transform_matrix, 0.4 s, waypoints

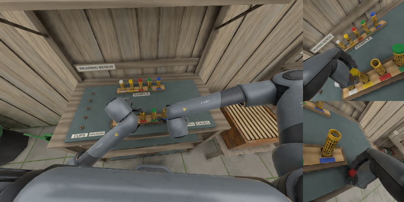R 385 -138 39, 1 0 -100, 81 -59 0, 24, tips 17 26 124, 25 66 125, 6 67 124, -13 40 67. L 417 142 122, 0 0 -100, -97 -26 0, 22, tips 16 -26 124, 25 -64 125, 6 -65 125, -13 -42 56. Base. Head 3 53. Camera 125 4 621, 60 3 -80, 5 -100 0
right matrix: 0.589 0.808 0.005 0.385 0.808 -0.589 0.005 -0.138 0.007 0.001 -1.000 0.039; gripper: 0.024; thumb: 0.017 0.026 0.124; index: 0.025 0.066 0.125; middle: 0.006 0.067 0.124; ring: -0.013 0.040 0.067
left matrix: 0.258 -0.966 -0.001 0.417 -0.966 -0.258 -0.004 0.142 0.004 0.002 -1.000 0.122; gripper: 0.022; thumb: 0.016 -0.026 0.124; index: 0.025 -0.064 0.125; middle: 0.006 -0.065 0.125; ring: -0.013 -0.042 0.056
base: 0.000 0.000 0.000
head: 0.054 0.924

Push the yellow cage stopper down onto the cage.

right matrix: 0.589 0.808 0.005 0.384 0.808 -0.589 0.005 -0.138 0.007 0.002 -1.000 0.039; gripper: 0.006; thumb: 0.017 0.032 0.123; index: 0.025 0.062 0.124; middle: 0.006 0.064 0.124; ring: -0.013 0.040 0.066
left matrix: 0.258 -0.966 0.000 0.407 -0.966 -0.258 -0.005 0.140 0.004 0.001 -1.000 0.141; gripper: 0.038; thumb: 0.016 -0.019 0.124; index: 0.026 -0.074 0.125; middle: 0.006 -0.074 0.125; ring: -0.013 -0.040 0.061
head: 0.057 0.924
